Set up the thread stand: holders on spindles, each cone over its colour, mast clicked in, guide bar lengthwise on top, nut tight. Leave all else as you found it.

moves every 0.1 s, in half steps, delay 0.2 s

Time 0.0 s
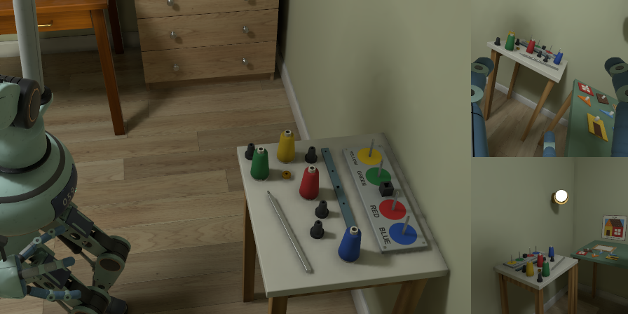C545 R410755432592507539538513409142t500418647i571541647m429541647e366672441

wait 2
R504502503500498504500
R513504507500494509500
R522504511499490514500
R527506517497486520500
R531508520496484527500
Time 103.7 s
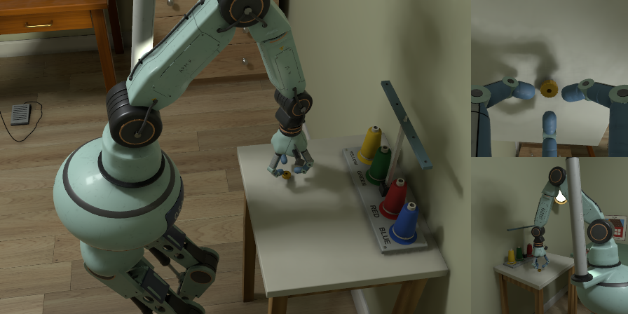C545 R533791536500600500404500529036t500472634i521512632m479512632e500651521

R500528500
R500526500
R500514500
hold
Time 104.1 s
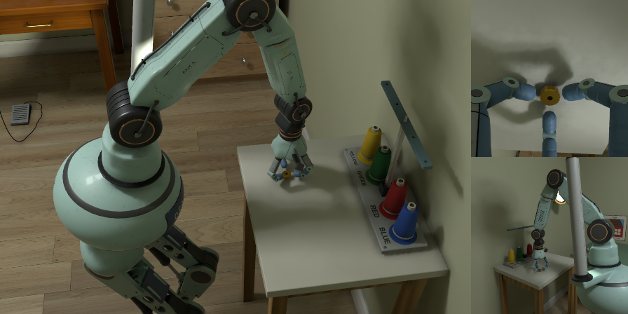C545 R533797536500600500404500529036t500473632i522513633m478513633e503654522

hold
Rt500505500i496498500m504498500
Ri495498500m505497500
Ri495498500
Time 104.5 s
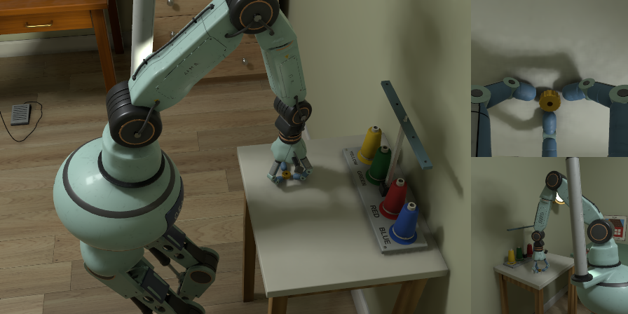C545 R533798536500600500404501529036t500474632i522513633m478513633e504655523

Rt500503500i495497500m505497500
Rt500503500i496497500m505497500
Rt500503500i495497500m505497500
Rt500499500i498499499m502499499
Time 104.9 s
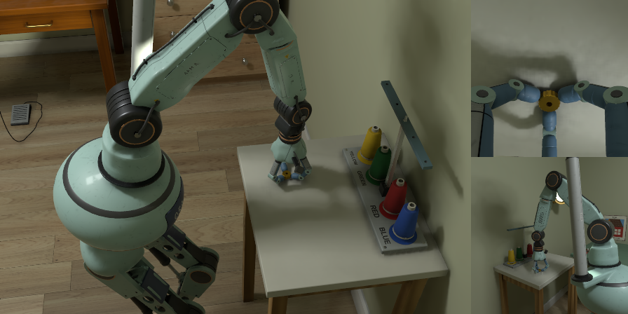C545 R533798536500600500404501529024t500479632i517510633m483509633e504655523

Rt500502498i495497496m505498496
Rt500505497i492496494m508496494
Rt500506496i491495493m509495493
Ri492496495m508496495
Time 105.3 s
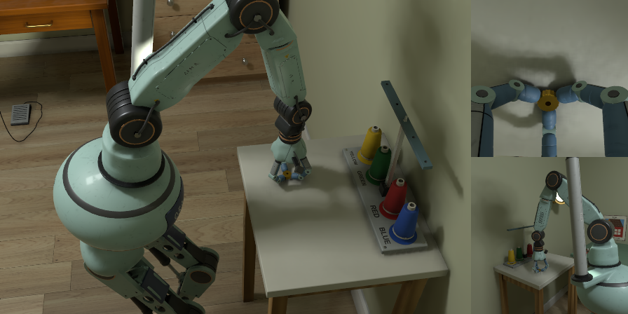C545 R533798536500600500404501529021t500479632i516509633m485508633e504655523

hold
hold
hold
hold
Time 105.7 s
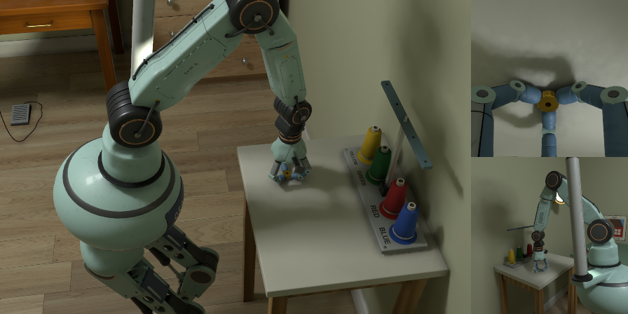C545 R533798536500600500404501529020t500480631i515508632m485508632e504655523

hold
R508468498499498498500
R516432496498496496500
R521406493498494496500
R524398494496492497500
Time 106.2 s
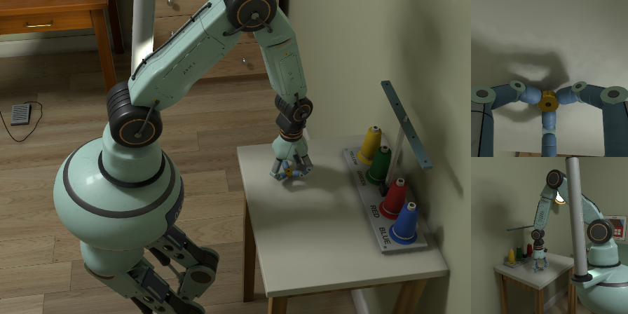C545 R534794536501600499404502528020t500480631i515509632m485508632e503654522

R527394495497494495500
R528392494497494495500
R528392492497494495500
R526394493500496496500
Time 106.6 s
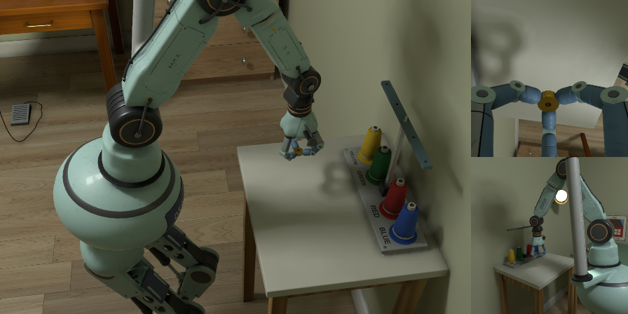C545 R539772534505600498403506523020t500480631i515509632m485508632e488642518

R526394493500496496500
R528394492500496496500
R529392491500496496500
R531396490500496496500
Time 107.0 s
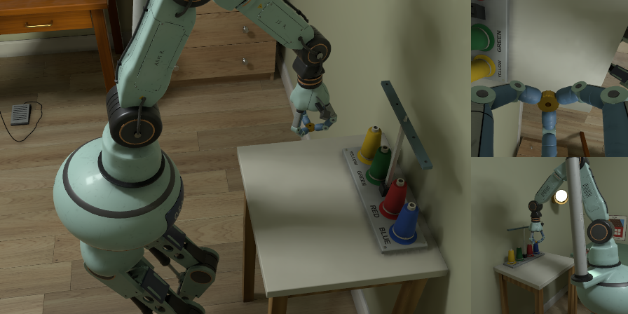C545 R545748533509600498402509520020t500480631i515509632m485508632e475635514

R546404489
R564420484501498502500
R586446479499498507500
R600472474498500510500
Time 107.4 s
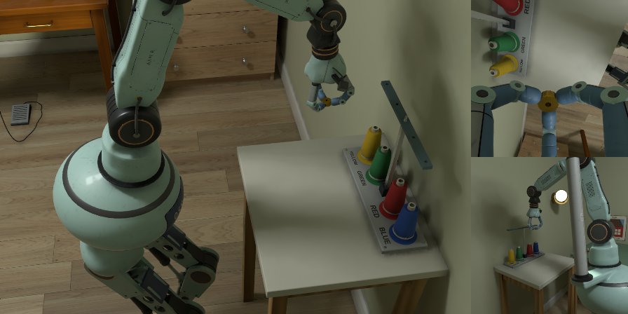C545 R553726530512599498402512517020t500480631i515509632m485508632e468632512

R609490471500502509500
R609498471502502508500
R609504471501500506500
R603510472502498504500
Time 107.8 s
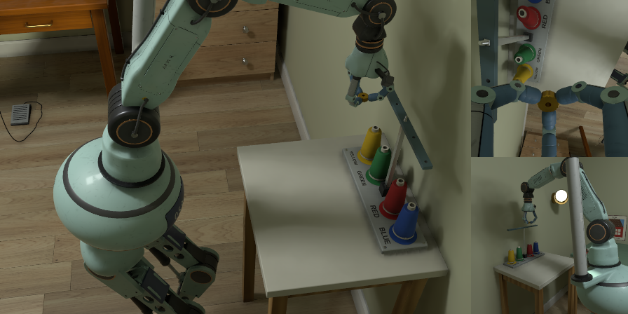C545 R575720525505600499402505517020t500480631i515509632m485508632e485639513

R588518478502498504500i493495496
R568522482
R536516490
R512504496502500499500
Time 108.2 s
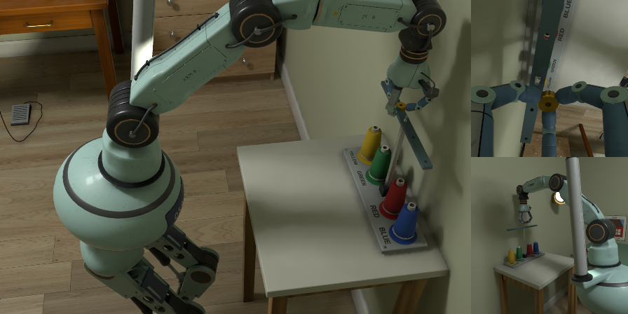C545 R595723519500600500401500516020t500480631i515508632m485508632e507657513

R500498500
hold
R500502500499500498500
R501506502
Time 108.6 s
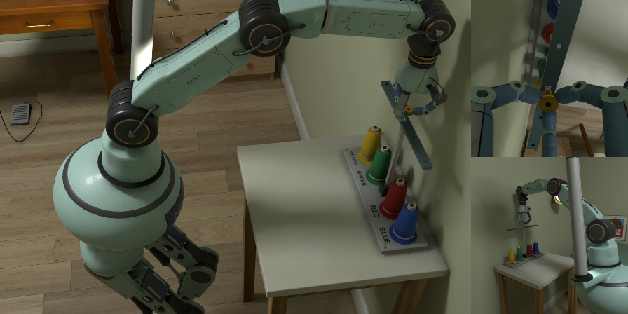C545 R598724518500600501401500516020t500480631i515508632m485508632e511662512

R499514503
R499520503
R500520500
hold
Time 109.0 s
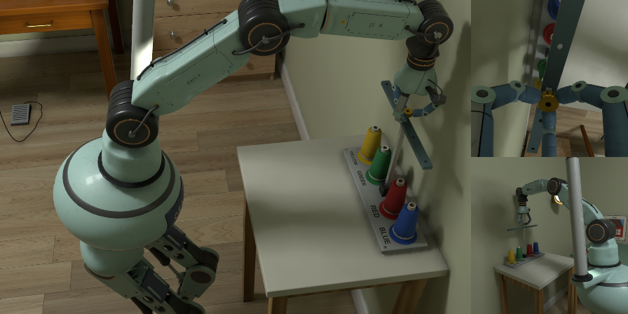C545 R598726519500600500401500516020t500480631i515508632m485508632e511661513

hold
R500500500
hold
R500500500500506500500
R501500502500544500500
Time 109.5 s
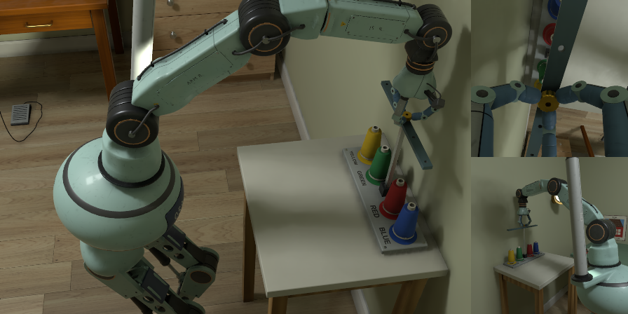C545 R598728519501600500401501516020t500480631i515508632m485508632e511662513

R503498501500586500500
R503498501500606500500
R500500500500608500500i491496495m507495495
R500500500500610500500
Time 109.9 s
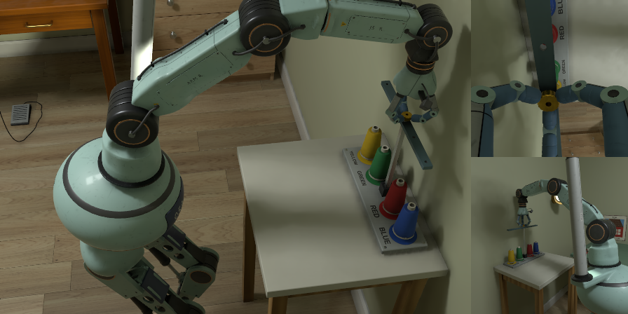C545 R598728519501600500417500555020t500480631i516508632m486508632e511662513

R502500499502610499500
R502500499502612499500
R499498498500610500500
R499500498500612500500
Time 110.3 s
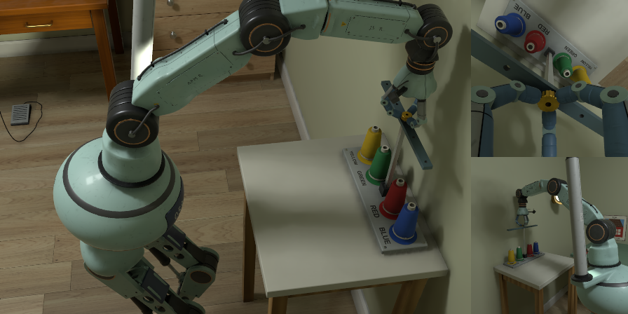C545 R598728519501600501483500598020t500480631i515508632m485508632e511662513

R499500498500610500500
R499498498500610500500
R499500498500608500500
R497500499502610499500
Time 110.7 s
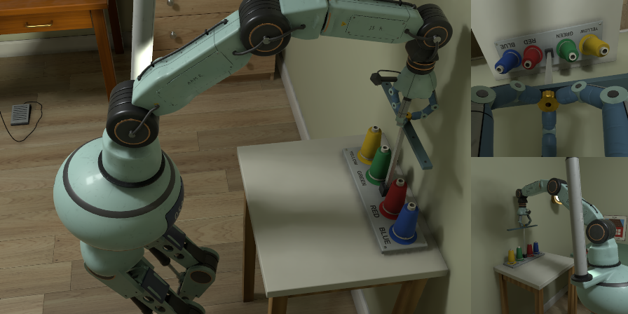C545 R598728519501600500561499579020t500480631i515508632m485508632e511662513

R497500499502610499500
R497500499500608500500
R497500499500610500500
R496500500502612499500
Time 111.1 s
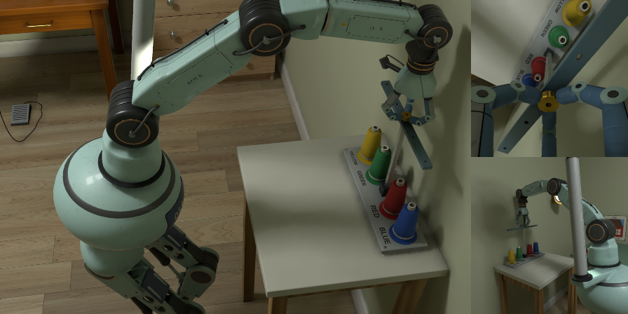C545 R598728519501600500599499510020t500481631i515509632m485508632e511662513

R496500502502610499500
R496500502501608502500
R496500502501602502500
R496500502500564500500
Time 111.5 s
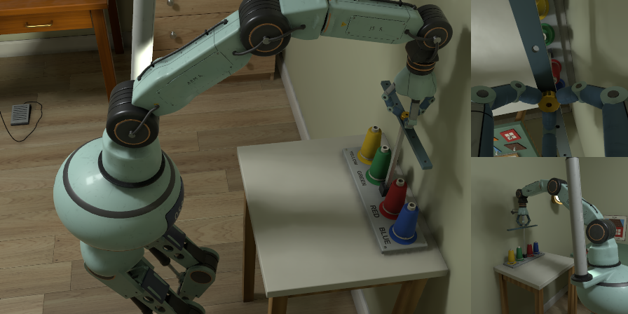C545 R598728518501600500575499434020t500481631i515509632m485508632e511662513

hold
hold
R499500503500500500500
Rt500504499i492494494
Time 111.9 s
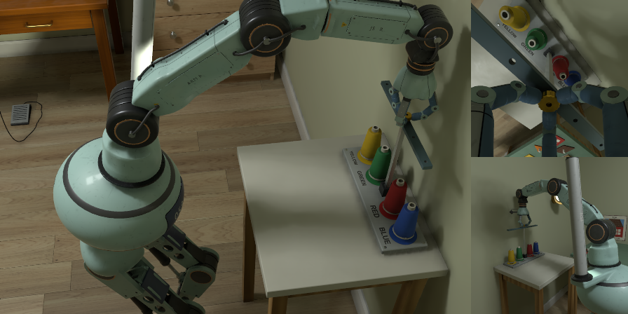C545 R598728518501600500544500410020t500481631i515509632m485508632e511662513

hold
Rt500503499i494496496m506496496
R496500502500498500500t500501499i498499499m502499499
R498500501500494500500t500499499i501501500m499501500
R498500501500480500500t500497499i502502500m497502500
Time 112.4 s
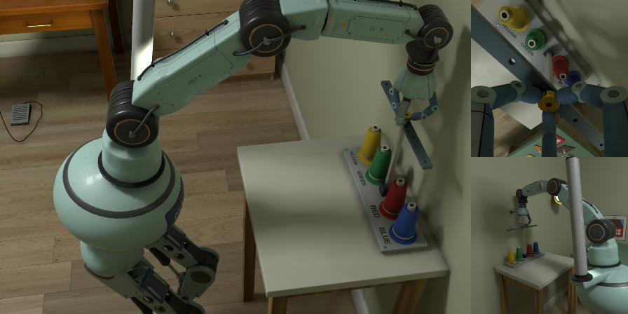C545 R598728518501600500544500410020t500481632i515509632m485508632e512662513

R498500501500462500500t500495500i503502500m496502500
R498500501500430500500t500497500
R500500500500400500500t500499500
R502500499500384500500
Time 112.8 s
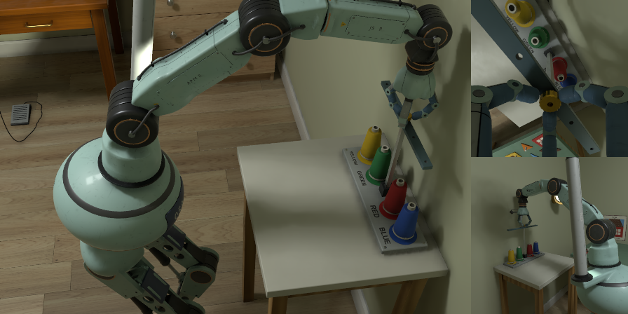C545 R598728518501600500562500421028t500477631i518511633m482510632e511662513

R502500499500382500500i502500500m499501500
R500500500498382501500t500500501m499501500
R501500502498382501500m499501500
R501500502500384500500
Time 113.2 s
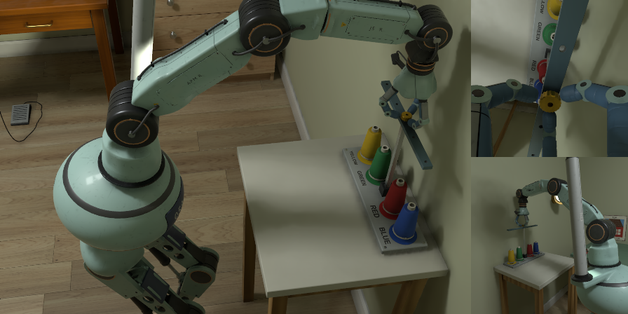C545 R598728518501600501599499483030t500477631i519511633m481511632e511662512

R500500500500382500500
R500500500500384500500t500499501
R500500500500384500500
R500500500500382500500
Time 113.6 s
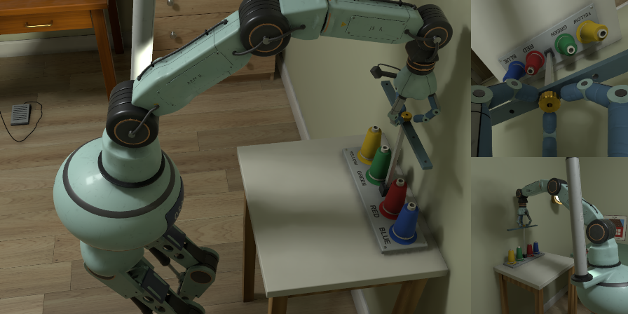C545 R598728518501600500569499573031t500477632i521511633m480512632e511662513

R500500500500382500500
R500500500498382501500
R500500500498382501500
R499500503500380500500
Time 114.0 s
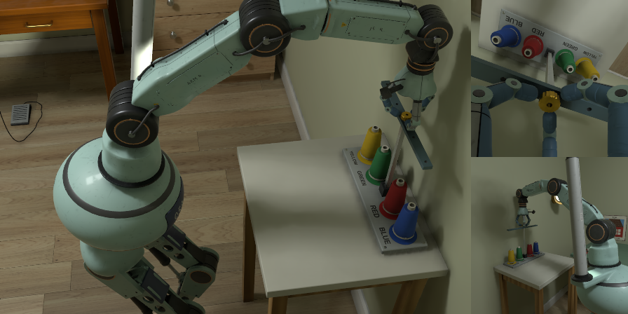C545 R598728518501600501489499599032t500476633i521511633m480512632e511662512

R498500501500384500500
R500500500500384500500
R500500500500390500500
R500500500500430500500
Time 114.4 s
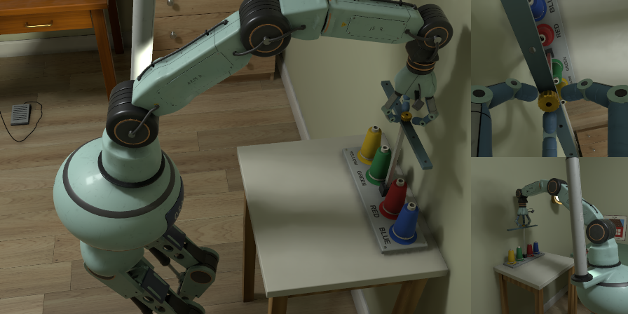C545 R598728519500600500423500563032t500476633i521511633m480512632e512662513

hold
hold
hold
Rt500505500i495498500m504497500
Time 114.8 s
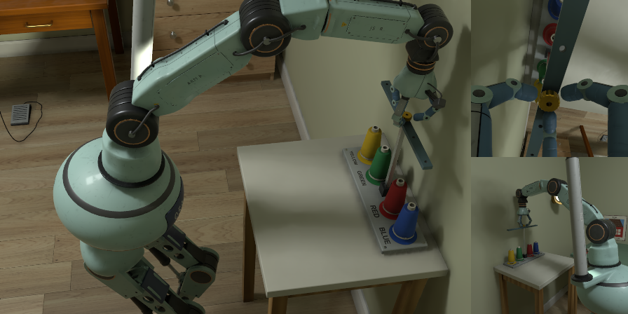C545 R598728519500600500401500516032t500476633i521511633m480512632e512662513

hold
R501500502t500505500i495498500m504497500
Rt500504500i495497500m504498500
Rt500499500i500500499m504498500
R500502500500508500500t500500499i498499498m501499499
R500502500500546500500t500503497i494497496m504498497
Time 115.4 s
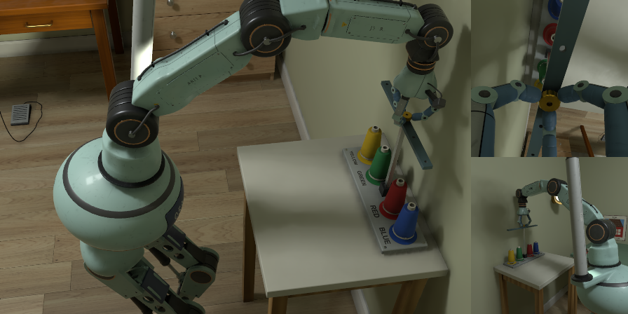C545 R598728519500600500401500516023t500481633i517510633m484509633e512662513

R500500500500588500500t500505497i492495496m505497496
R500500500500606500500i492496496m506496496
R500500500500610500500t500505497i492496495
R500500500500608500500t500506497i492495495m507495496
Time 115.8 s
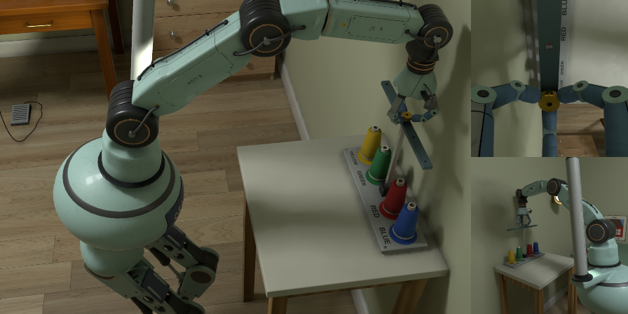C545 R598728519500600500412500547021t500480632i516509632m485509632e512662513

R500500500500610500500m507495495
R500500500500608500500i492495495
R500500500500610500500
R499498498500610500500
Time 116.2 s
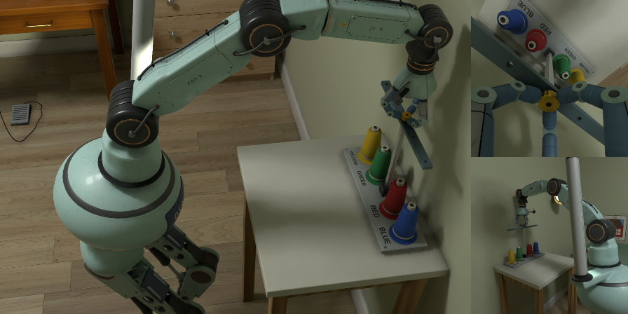C545 R598728519500600500474500596021t500480632i516509632m485509632e512662513

R499498498500610500500
R499500498500612500500
R497500499500610500500
R497498499500608500500
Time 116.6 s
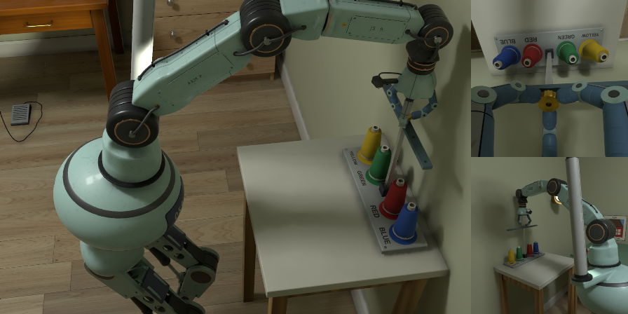C545 R598728519500600500543500590020t500481632i516509632m485509632e512662513

R498498501500610500500
R498498501502610499500
R498498501501608497500
R498498501500610500500m507494495
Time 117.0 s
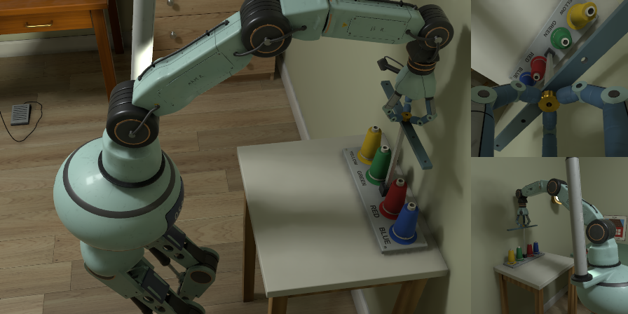C545 R598729518500600500598500520020t500481632i516509632m485509632e512663513

R496498502500610500500
R498500501500610500500
R499498503500604500500
R499498503500564500500
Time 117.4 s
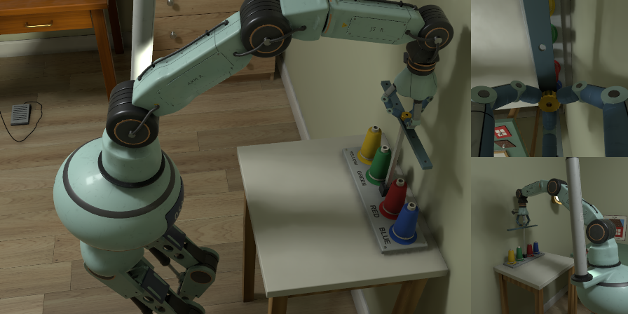C545 R598729518500600500582500443020t500481632i516509632m485509632e512662513

hold
hold
hold
Rt500503499i496497498m504497498
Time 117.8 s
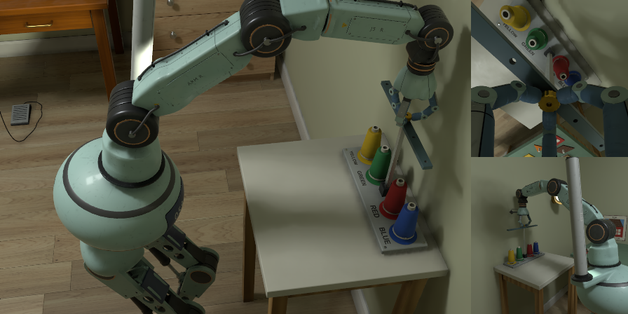C545 R598729518500600500545500411020t500481632i516509632m485509632e512662513

R499498503499496498500t500499500i499500500m501500500
R499500503500482500500t500498500i502501500m498501500
R501500502500462500500t500496500i503502500m496502500
R501500502500428500500t500496499i503501499
R500500500500400500500t500497500
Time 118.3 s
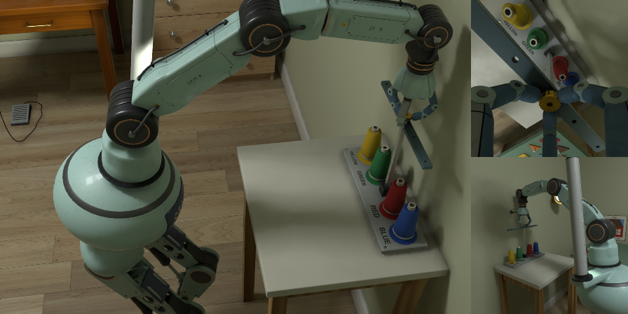C545 R598728518500600500553500415024t500479632i517511633m483510633e512662513

R500500500500386500500t500499500i502501500m498501500
R500500500500382500500
R500500500500380500500
R500500500500380500500
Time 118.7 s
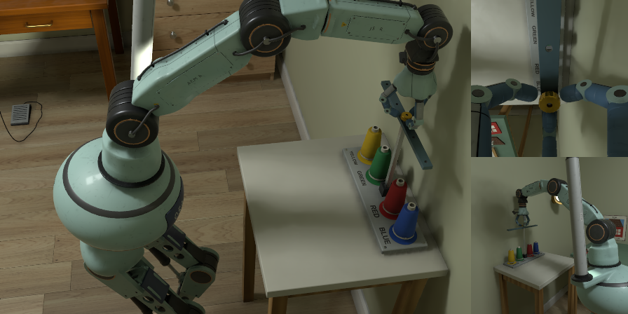C545 R598728519501600500596500472031t500476632i520511632m480511632e512662513

R502500499500382500500
R502500499500382500500
R500500500500382500500
R499500503500384500500
